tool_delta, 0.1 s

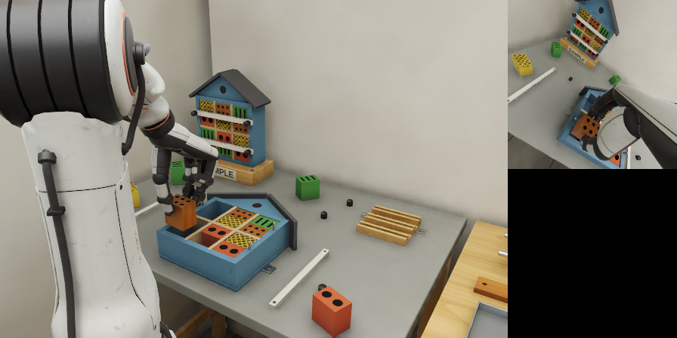R -165 427 830, -7 99 -10, 57 12 81, 35, tips 22 37 177, 33 95 178, 9 93 178, -14 61 79, -31 60 73. Base. Camera 1384, -1 39 92, 100 2 0

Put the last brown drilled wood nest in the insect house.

R501501506498498497485t500514497i499494498m500491497r499500500l501499501 B500500500
